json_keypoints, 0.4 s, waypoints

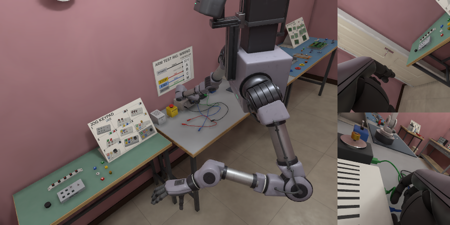R 209 -667 36, -10 -15 -98, -99 -6 11, 7, tips 16 31 108, 22 63 109, 5 44 74, -11 40 66, -27 38 60. L 442 383 264, 43 27 -86, -89 26 -37, 96, tips 15 12 123, 26 -105 124, 5 -106 125, -16 -106 122, -40 -102 103. Base. Camera 351 886 1067, 5 -82 -58, -99 2 -12
{"right": {"points": [220.3, -648.4, 154.3, 222.2, -665.8, 34.8, 195.0, -667.5, 37.8], "thumb": [15.7, 30.9, 108.3], "index": [22.3, 62.9, 109.2], "middle": [5.0, 43.8, 74.1], "ring": [-11.3, 39.9, 66.0], "little": [-27.0, 37.6, 59.7]}, "left": {"points": [390.6, 350.8, 367.0, 390.2, 398.2, 242.4, 494.0, 368.4, 284.8], "thumb": [15.0, 12.0, 123.1], "index": [25.9, -105.4, 124.4], "middle": [5.0, -106.2, 125.3], "ring": [-16.1, -106.3, 121.7], "little": [-39.7, -102.0, 103.2]}, "base": [0.0, 0.0, 0.000]}

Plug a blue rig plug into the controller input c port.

{"right": {"points": [205.7, -634.3, 185.6, 207.6, -649.1, 65.7, 181.5, -654.9, 69.1], "thumb": [15.3, 31.2, 108.4], "index": [22.4, 62.8, 109.8], "middle": [5.0, 43.8, 74.0], "ring": [-11.3, 40.2, 65.9], "little": [-27.3, 37.6, 59.4]}, "left": {"points": [390.4, 350.4, 366.8, 390.0, 397.8, 242.2, 493.8, 368.0, 284.6]}, "base": [0.0, 0.1, 0.000]}
